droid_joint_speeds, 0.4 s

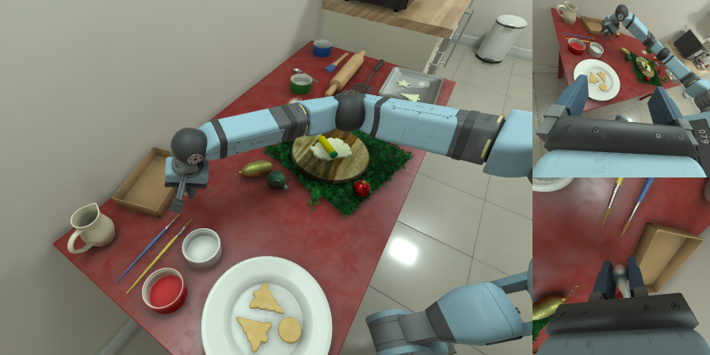R joints 69 51 -63 70 -117 81 -72, 750 -536 87, 27 -12 -96, 96 -3 27, 22. L joints 62 33 -43 111 -85 53 7, 564 47 341, 16 -95 -27, -89 -26 38, 94. Torso joints 162. Camera 629 -70 657, -12 -63 -77, -98 19 0

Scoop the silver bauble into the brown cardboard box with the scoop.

[0.04, -0.14, -0.01, -0.10, 0.17, -0.09, -0.68, 1.00, 0.00, 0.00, 0.00, 0.00, 0.00, 0.00, 0.00, 0.00, 0.000]
